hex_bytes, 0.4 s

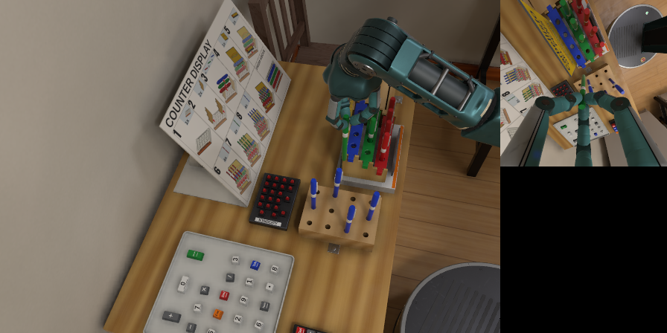R 112 683 572, 0 100 0, 23 0 -97, 7, tips 0 -12 151, 9 5 151, -11 7 152. Base. Camera 936, -9 82 57, 99 11 0

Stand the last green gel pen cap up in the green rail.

AEB7158578057F67E2FA18007F481980D80D81A7E580180E800800800
